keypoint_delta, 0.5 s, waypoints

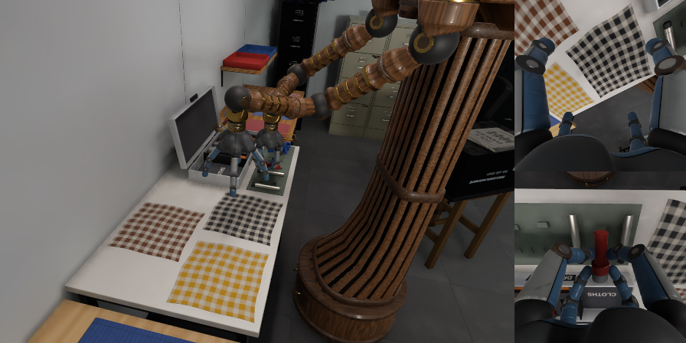R 89 727 1228, -1 100 0, -84 -1 -55, 37, tips 0 -24 178, 24 2 177, 3 33 177, -34 -2 177. L -43 611 951, 0 100 0, 2 0 100, 195, tips 0 110 179, 110 0 179, 0 -110 179, -110 0 179. Base. Camera 1640, 3 53 85, 100 -6 0

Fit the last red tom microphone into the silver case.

R461469555488500492514500509t501508496i489490495m491490495r509510496 L500500500500499500500500500 B500500500
